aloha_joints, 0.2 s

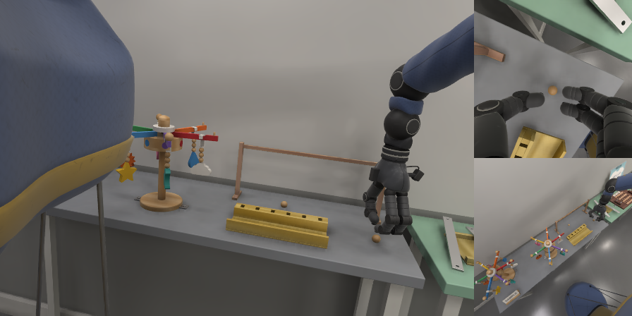R joints 96 67 -125 98 -61 -1 -80, 661 -584 41, 0 1 -100, -94 -34 0, 27, tips 0 -25 159, 15 24 160, -15 24 161. Torso joints 777. Base. Camera -210 -390 404, 94 20 -26, 23 -97 9
[1.684, 1.167, -2.174, 1.708, -1.068, -0.019, -1.400, 0.18, 0.000, -0.025, 0.159, 0.015, 0.024, 0.160, -0.015, 0.024, 0.161, 0.777, 0.000, 0.000, 0.000]

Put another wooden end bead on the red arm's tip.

[1.675, 1.165, -2.175, 1.709, -1.057, -0.030, -1.398, 0.18, 0.000, -0.025, 0.159, 0.015, 0.025, 0.161, -0.015, 0.024, 0.161, 0.778, 0.000, 0.000, 0.000]
